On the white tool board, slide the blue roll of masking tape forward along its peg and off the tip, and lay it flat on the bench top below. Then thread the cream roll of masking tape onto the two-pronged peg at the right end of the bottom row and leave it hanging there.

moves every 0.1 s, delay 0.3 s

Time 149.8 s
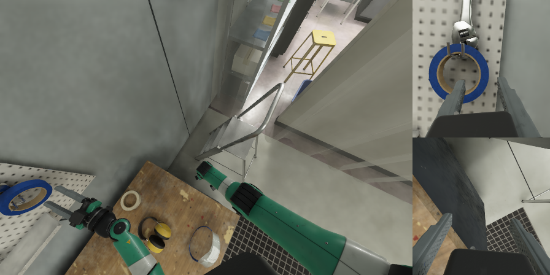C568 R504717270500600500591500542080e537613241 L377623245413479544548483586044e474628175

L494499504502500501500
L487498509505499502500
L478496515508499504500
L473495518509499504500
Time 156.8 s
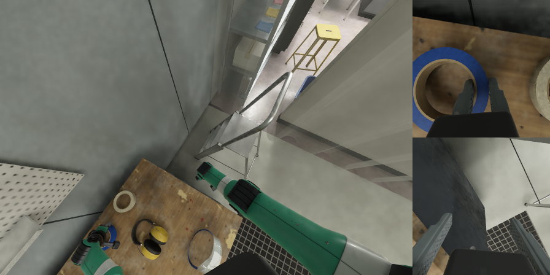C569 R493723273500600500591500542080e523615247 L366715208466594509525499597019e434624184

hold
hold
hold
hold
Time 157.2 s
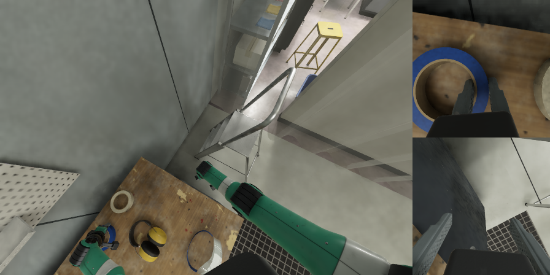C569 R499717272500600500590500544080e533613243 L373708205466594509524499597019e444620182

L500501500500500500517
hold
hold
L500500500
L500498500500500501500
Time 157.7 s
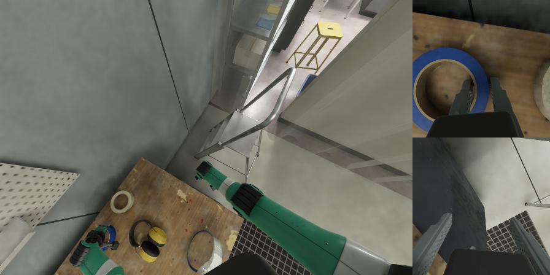C569 R499717272500600500590500544080e533613243 L373709205466594509524499597036e443619182

L500494500501500503500
L501487500502500507500
L502479499503500512500
L505473505503500515508
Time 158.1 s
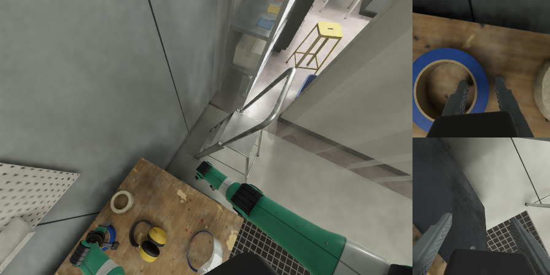C569 R499717272500600500590500544080e533613243 L373708205465593509524499597036e445620181

L510475518503502514500
L514481534503504510500
L517489545502505506500
L517494547501505503500
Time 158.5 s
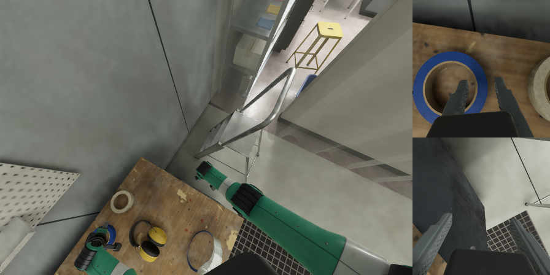C569 R500717272500600500590500544080e533613243 L375700206452587512524500597043e457626178

L514498539500505501500
L510499528
L505500515500502500500
hold
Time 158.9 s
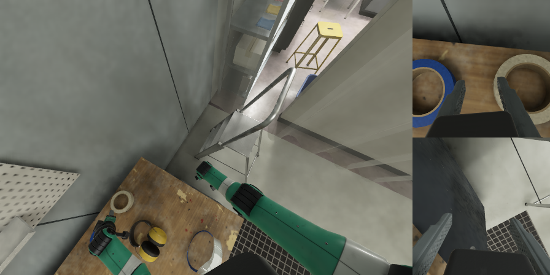C569 R499717272500600500590500544080e533613243 L380697221448584516530500596044e461626180

hold
hold
L501506500499500498500
L501513499498500495500
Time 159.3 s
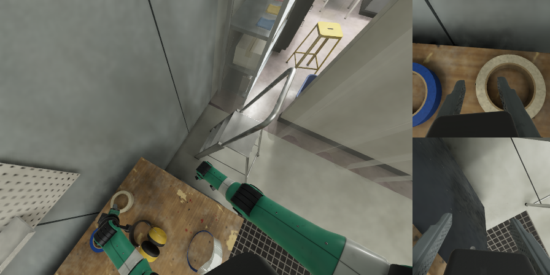C569 R499717272500600500590500544080e533613243 L381697225448584517531500595044e461626182

L501521499497500492500
L500525499497500490500
L500524499497500491500
L499521500498500492500
L500514500
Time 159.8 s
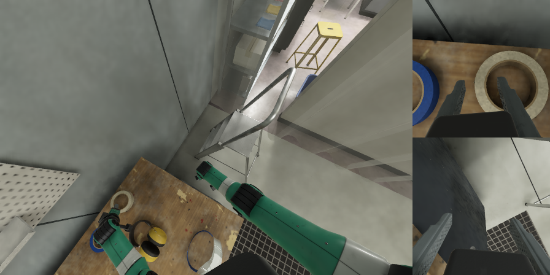C569 R499717272500600500590500544080e533613243 L381702225453587515531501595044e455624185

hold
hold
L500500500500500500460
L500500500500500500460
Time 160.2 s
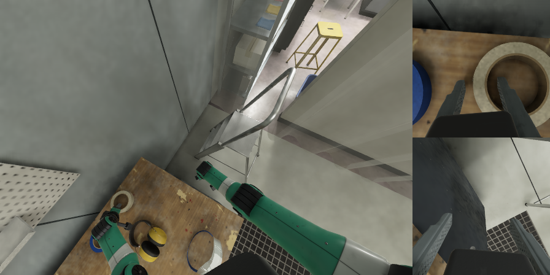C569 R499717272500600500590500544080e533613243 L381708225461591513531500595044e449621189

L500501500500500500460
L500501500500500500473
hold
hold
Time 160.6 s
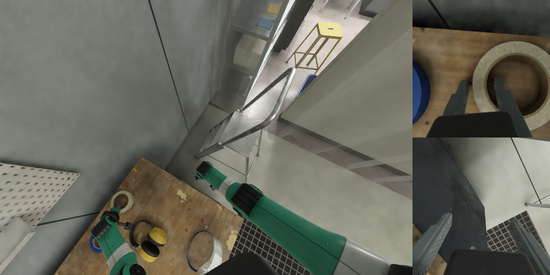C569 R499717272500600500590500544080e533613243 L381709225461591513531500595020e449621189

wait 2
L501491500501500503500
L501479499503500507500
L499462499507498512500
L497450498511497515500
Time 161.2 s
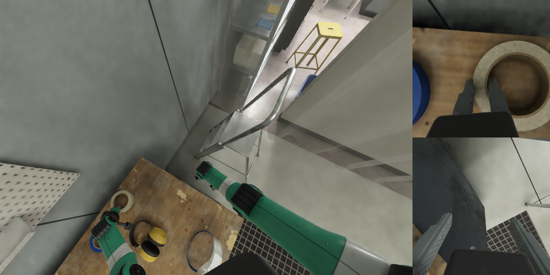C569 R499717272500600500590500544080e533613243 L381709225461591513531500595018e450621188

L495442499514496517500
L494440498516495518500
L493439499517494518500
L492439499517494518500
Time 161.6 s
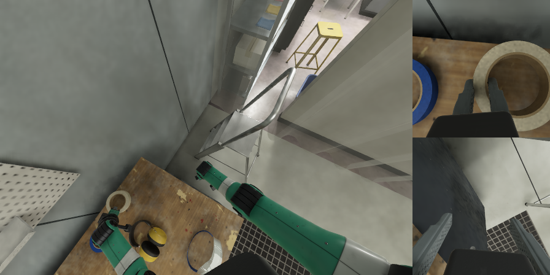C569 R499717272500600500590500544080e533613243 L381696225449584519530496595018e463627180

L492439500517495518500
L492439499517495518500
L492439499517495518500
L491439499516495518500
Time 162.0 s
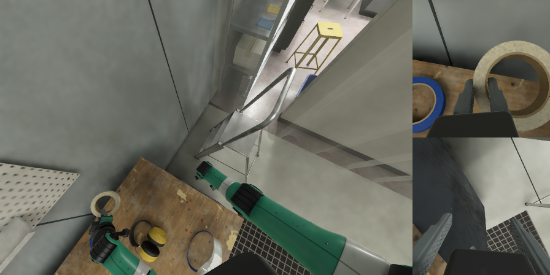C569 R500717272500600500590500544080e533613243 L379675224432567530525484595018e473629173

L491440500516495518500
L491440500516495518500
L492440500517495518500
L492439500517495518500
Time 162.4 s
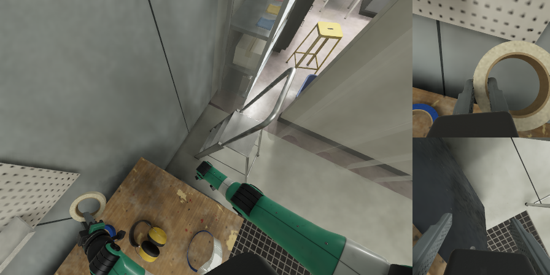C569 R499717272500600500590500544080e533613243 L376655224418545536525471592018e479629169

L492439501517495518500
L491439501516495518500
L491439501516495518500
L491439501516495517500
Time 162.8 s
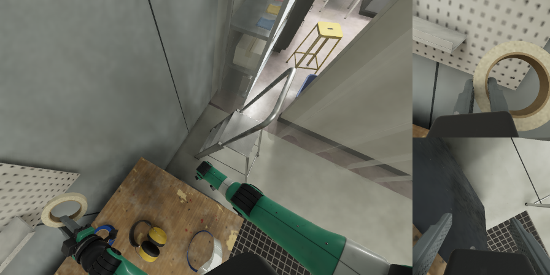C569 R499717272500600500590500544080e533613243 L373634224409519537526459587018e480629168

L491440501517495517500
L491442501516495517500
L493450500514496515500
L495461501510497511500
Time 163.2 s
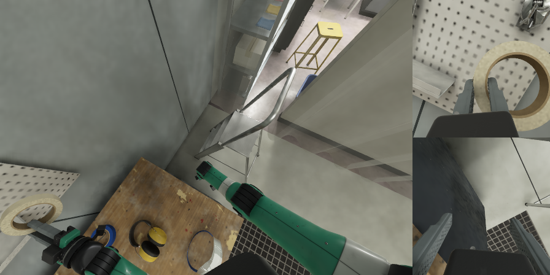C569 R499717272500600500590500544080e533613243 L370613224406493532531449580018e477629170

L497476500506498507500
hold
hold
hold
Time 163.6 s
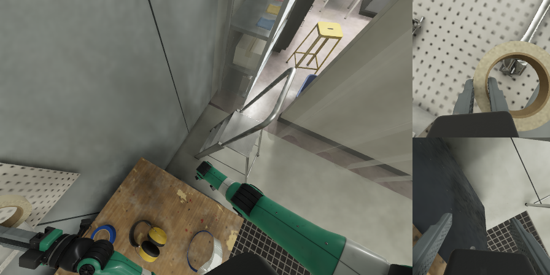C569 R499717272500600500590500544080e533613243 L368597224407474525536443574018e473629174

hold
L491500505
L482500510
L471501516
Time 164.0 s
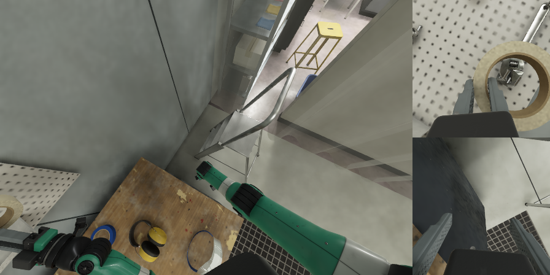C569 R499717272500600500590500544080e533613243 L367596224407471524537443573018e472629174

L466502519
L464505520
L467508519
L475515514
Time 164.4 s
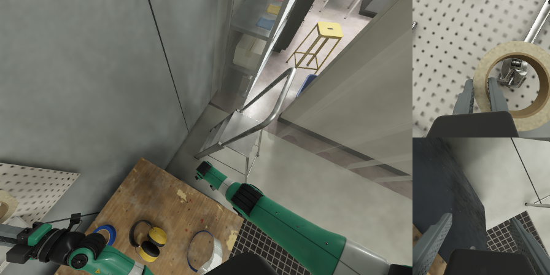C569 R499717272500600500590500544080e533613243 L359596229407471524537443573018e465627179

L485521509
L492523504
L497519502500501499500
L498511501
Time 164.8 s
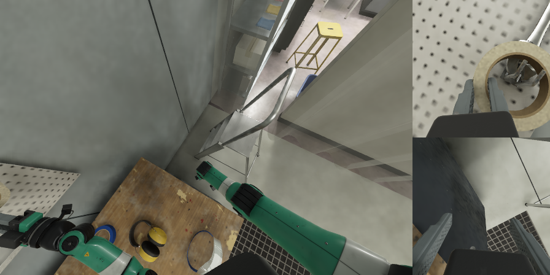C569 R499717272500600500590500544080e533613243 L350600234407471524537443573018e457625184

hold
hold
hold
L500501500500500500518
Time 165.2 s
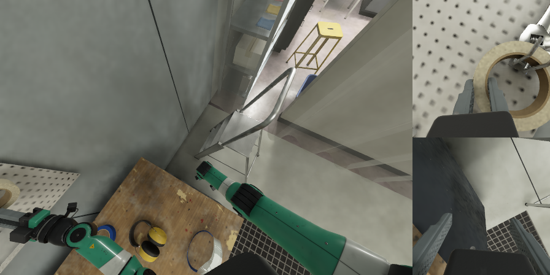C569 R499717272500600500590500544080e533613243 L349604234407472525537443573018e457624184

hold
hold
hold
L501500500
L507501497
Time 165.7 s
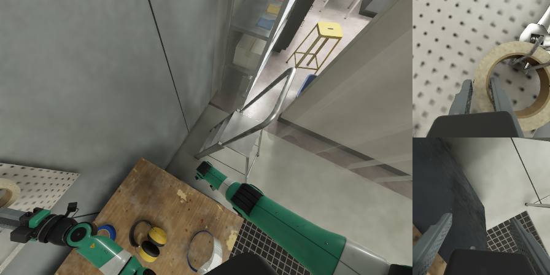C569 R499717272500600500590500544080e533613243 L349605234407472525537442573036e457624184

L516502493
L530504487
L541506483500499500540
L548506480500499500540
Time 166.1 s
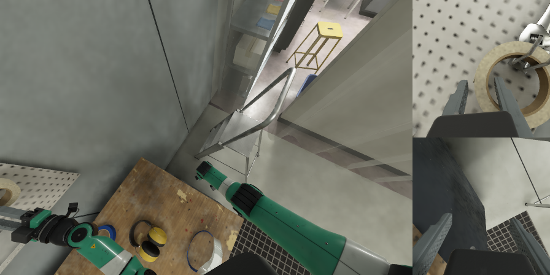C569 R499717272500600500590500544080e533613243 L351605233407472525537442573036e459625183

L549506480500500500540
L541504482500500500540
L531503487500500501540
L518501492500500501540
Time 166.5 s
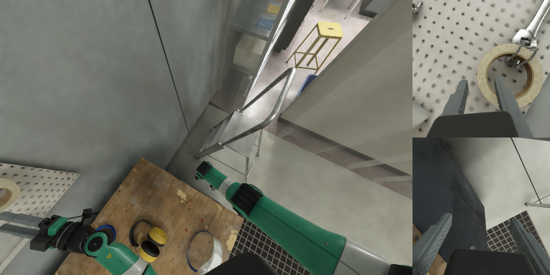C569 R499717272500600500590500544080e533613243 L366607227407472524536442573036e471629175

L508500497500500501533
L502499499
hold
hold
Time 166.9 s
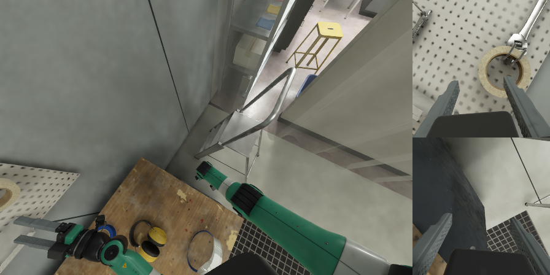C569 R500717272500600500590500544080e533613243 L374608224407472525537443573075e478629169

hold
hold
hold
hold
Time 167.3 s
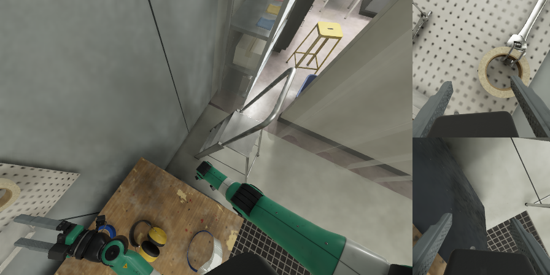C569 R499717272500600500590500544080e533613243 L374608224407472525537443573080e478629169

hold
hold
hold
hold
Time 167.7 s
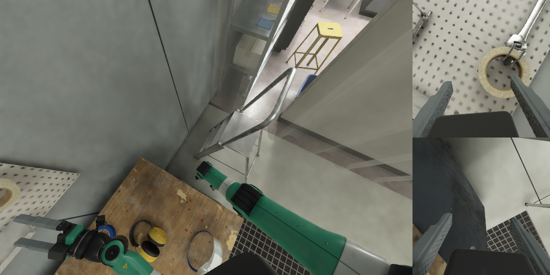C569 R499717272500600500590500544080e533613243 L374608224407472525537443573080e478629169

done
